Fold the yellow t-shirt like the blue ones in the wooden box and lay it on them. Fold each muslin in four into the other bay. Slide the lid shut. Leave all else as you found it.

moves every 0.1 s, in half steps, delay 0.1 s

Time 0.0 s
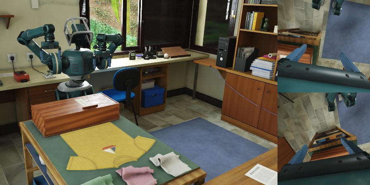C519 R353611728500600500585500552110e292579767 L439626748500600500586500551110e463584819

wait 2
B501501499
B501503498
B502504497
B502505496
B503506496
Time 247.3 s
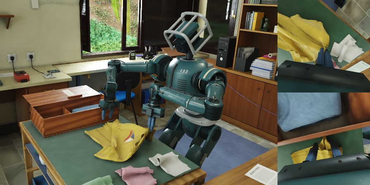C519 R460680639487598518581500558039e465613704 L523663569489598486582501443003e589616532

R496522503496500496500
R498524504
R499522502498500499500
R500518500498500499500e500502500
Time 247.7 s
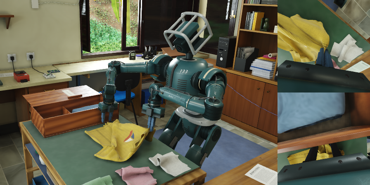C519 R460685640489598515581500558039e466615705 L523663569489598486582501443003e589616532

R500516500
R500510500
R500506500
R500502500
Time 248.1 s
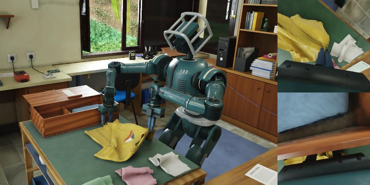C519 R460688640490598515581500558039e466616705 L523663569489598486582501443003e589616532

hold
hold
R500498500500500500461
hold
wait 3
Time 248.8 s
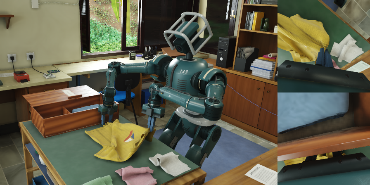C519 R460688640490598514581500558039e466616705 L523663569489598486582501443003e589616532

hold
hold
hold
hold
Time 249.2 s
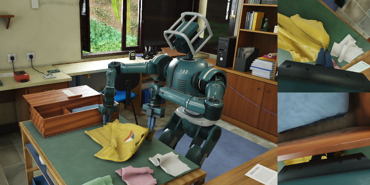C519 R459688640490598514581500558010e466616705 L523663569489598486582501443003e589616532

hold
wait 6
R501498498498502499500
R501494498
hold
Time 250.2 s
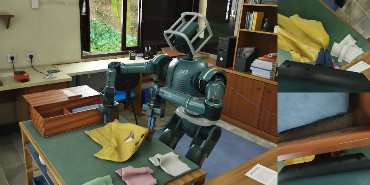C519 R460688640490598514582500558003e466616705 L523663569489598486582501443003e589616532

hold
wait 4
R500504500
R500510500
R499512502
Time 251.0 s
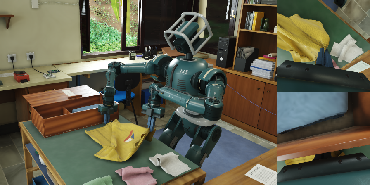C519 R460688640490599514582500558003e466616705 L523663569489598486582501443003e589616532

R499516502
R498516504
hold
R498516504
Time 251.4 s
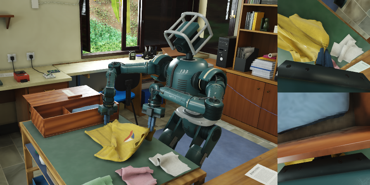C519 R460689640490599513582500558003e466617706 L523663569489598486582501443003e589616532

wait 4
R498516504
hold
hold
R498514504
R498512504
R499508502
R499502502
R499498502502500501500
R501494503
R502488501
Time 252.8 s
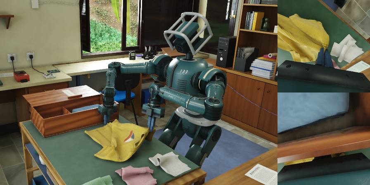C519 R460689640490599514582500558003e466616706 L523663569489598486582501443003e589616532

R501486498
R501486498
R502484496
R504484497
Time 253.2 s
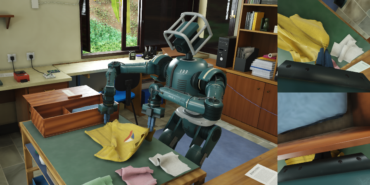C519 R459687641490598515582500558003e466616706 L523663569490598486582501443003e589616532

R504484497
hold
R501488498500500500500
R501492498
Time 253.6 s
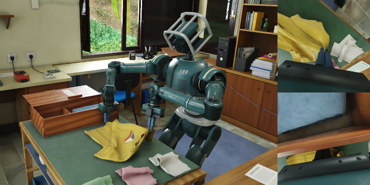C519 R460686640490598515582500558002e466615706 L523663569489598486582501443003e589616532

hold
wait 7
R503490499
R503486499
R501480498
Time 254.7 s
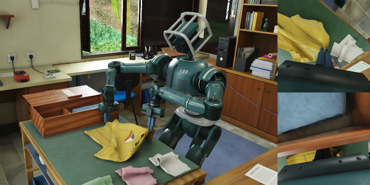C519 R460686641490598515582500558002e466615706 L523663569490598486582501443003e589616532

R502476496
R504470497
R504464496
R503460495
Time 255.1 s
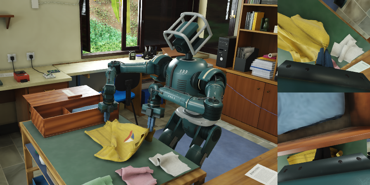C519 R460684641490598515582499557002e466615706 L523663569490598486582500443003e589616532

R504454493
R503452495
R504434493
R504436493
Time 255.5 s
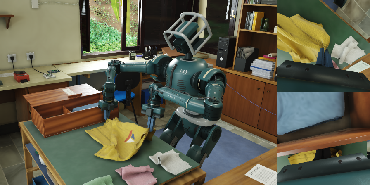C519 R460681641490598515582499558002e466613706 L523663569490598486582500443003e589616532

R504446493
R503462495
R504466493497500501500e500486500
R504468493e499490502
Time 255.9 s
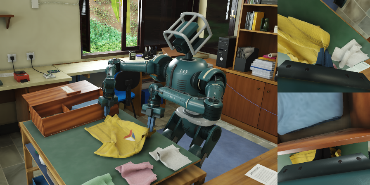C519 R460675640490598515582499558002e466611706 L523663569490598486582500443003e589616532

Re500492500
Re500492500
Re500492500
Re500492500
Re500490500
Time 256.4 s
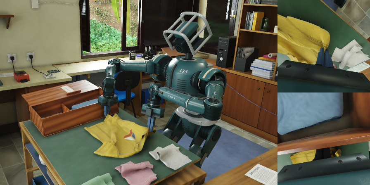C519 R460674640490598515582499557002e466611706 L523663569490598486582500443003e589616532

Re500490500
Re500490500
Re500492500
R504510493e500506496
R504568493e500530487
R502578496e501534489
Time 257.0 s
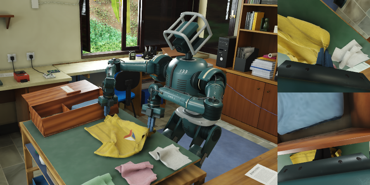C519 R460676640490598515582500557002e466612706 L523663569490598486582500443003e589616532

R500530496e501516494
Re501504503
Re500502500
hold
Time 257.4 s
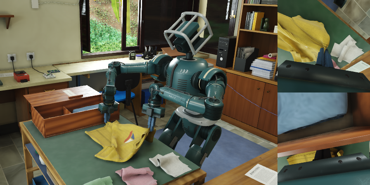C519 R460686639489598514582500557002e466616705 L523663569490598486582501443003e589616532

R504504502
hold
hold
hold
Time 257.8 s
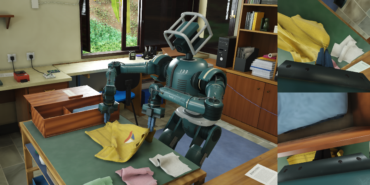C519 R460686639490598514582500557002e466616705 L523663569490598486582500443003e589616532

hold
hold
hold
R505504503
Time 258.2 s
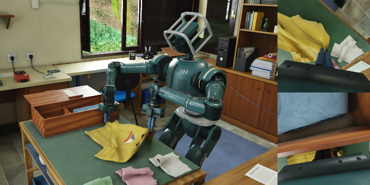C519 R460686639490598514582500557002e466616705 L523663569490598486582500443003e589616532

R509504505502500501500
R510504507
R512502508
R512502508503500499500
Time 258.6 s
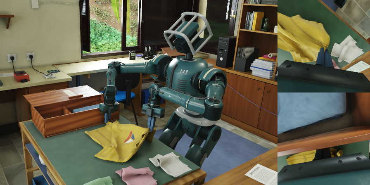C519 R461686640489598514582501558002e466616705 L523663569490598486582500443003e589616532

R510502507e501504498
R511500505e501504498
R512500506503500499500e500500500
R512498506e500500496
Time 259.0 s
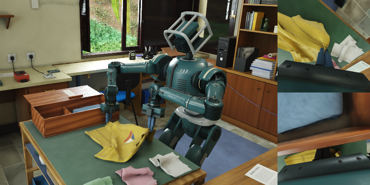C519 R462686641488598515582501557002e466616706 L523663569490598486582500443003e589616532

R512498506e500498500
R514498507e500496500
R516498508503498499500
hold
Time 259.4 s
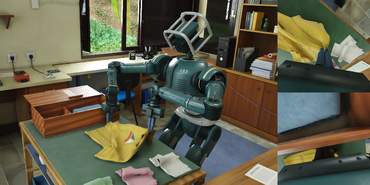C519 R463686642487598516582502557003e466616706 L523663569490598486582500443003e589616532

hold
R509498505503500495500
hold
hold
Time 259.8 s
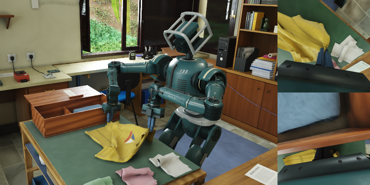C519 R464686642486598516582502558003e466615706 L523663569490598486582500443003e589616532

hold
hold
hold
hold
hold
hold
hold
hold
hold
hold
hold
hold
hold
hold
hold
hold
hold
hold
hold
hold
hold
hold
hold
hold
hold
hold
hold
hold
hold
hold
hold
hold
hold
hold
hold
hold
hold
hold
hold
hold
hold
hold
hold
hold
hold
hold
hold
hold
hold
hold
hold
hold
hold
hold
hold
hold
hold
hold
hold
hold
hold
hold
hold
hold
hold
hold
hold
hold
hold
hold
hold
hold
hold
hold
hold
R509498505
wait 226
R508498502505500498500
R507496499507500499500
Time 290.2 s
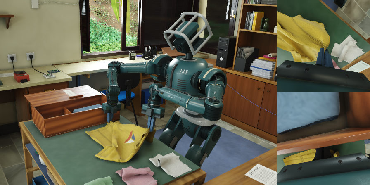C519 R464686642487598517582501558003e466615706 L523663569490598486582500443003e589616532

R504496496510500503500
R504494493512500504500
R505494491513500505500
R505494491512500504500
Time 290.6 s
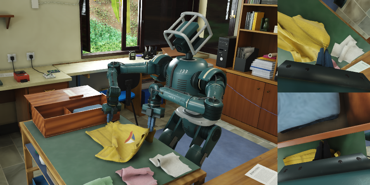C519 R464685640483596524582500558002e465615700 L523663569490598486582500443003e589616532

R503492490510500503500
R504494493508500502500
R505494494
R504494496500500500500
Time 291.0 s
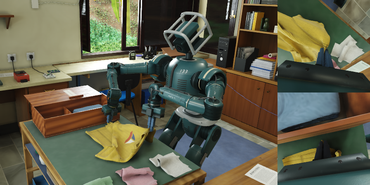C519 R464685640481594530582498557002e466615695 L523663569490598486582500443003e589616532

hold
hold
R504494496491534509500e500502500
R504494497483570521500e501508498
R504494497481584524500e501510503
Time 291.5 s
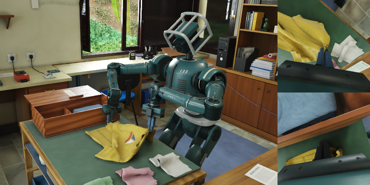C519 R464685639481594529593508535002e466616696 L523663569490598486582500443003e589616532

R504494497481586524500e501510503
R502494496480588526500e501508498
R502494496482588527500e501508498
R502494496482586527500e501510503
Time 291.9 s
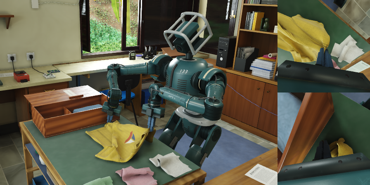C519 R464685639481594529595525480002e466618696 L523663569490598486582500443003e589616532

R502494496480586526500e501510503
R501494498480586526500e501508503
R499494497482586527500e501508503
R500494500482586527500e502510501
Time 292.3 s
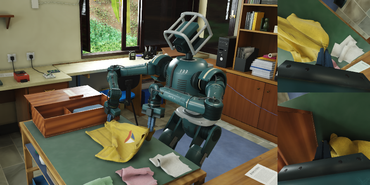C519 R464685639482594529550534421002e466621697 L523663569490598486582500443003e589616532

R500494500482586527500e502510501
R500494500482586527500e502510501
R500494500484588528500e502512501
R499492502484588528500e502510501
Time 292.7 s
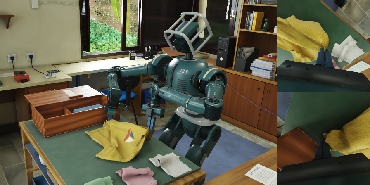C519 R464685639482594528495528404002e466623697 L523663569489598486582501443003e589616532

R497492501484586528500e502510501
R497492501484586528500e502510501
R496492503485582526500e502508501
R498492504492554516500e501504498
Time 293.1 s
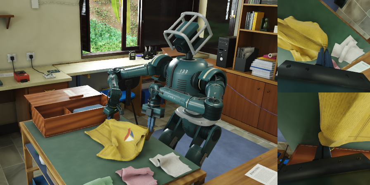C519 R464686638482594528435510425002e467626697 L523663569489598486582501443003e589616532

R497492505e500500500
Re499496497
hold
hold
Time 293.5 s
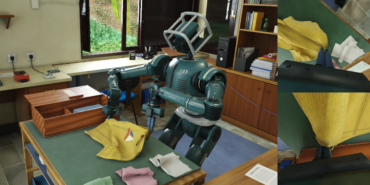C519 R464686638482595528424505435002e467627697 L523663569489598486582501443004e589616532

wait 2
R497492505511466492500e498492499
R497492505518428482500e497486496
R497492505521414477500e496482498
R497492505521412477500e497484496
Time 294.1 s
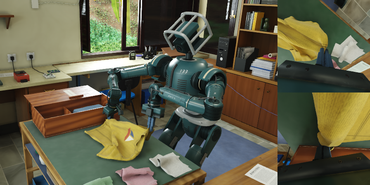C519 R464686638482594528443513419002e467626697 L523663569489598486582501443003e589616532

R496492503521412477500e497484496
R497492501522410475500e496480498
R500492500520410474500e497484496
R500494500519410476500e498486495
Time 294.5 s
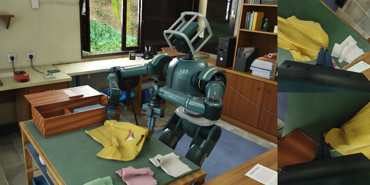C519 R464685639482594529516532407002e466622697 L523663569489598486582501443003e589616532

R500494500519410476500e498486495
R500494500520412474500e498486495
R501494498518412473500e498486495
R501494498517412475500e498486499
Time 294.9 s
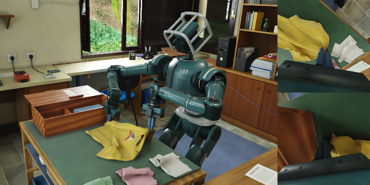C519 R464685639482594529575533442002e466619696 L523663569490598486582500443003e589616532

R503494499517412475500e499488497
R504496497518412473500e499486493
R504496497518410473500e499486493
R504496497518410473500e499490497
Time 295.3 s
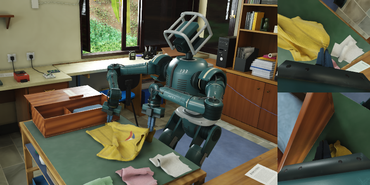C519 R463685639481594529598518504002e466617696 L523663569490598486582500443003e589616532

R505496498518412473500e500494496
R506496496518412473500e499488497
R506496496518412473500e499486497
R505496498519412471500e500492496
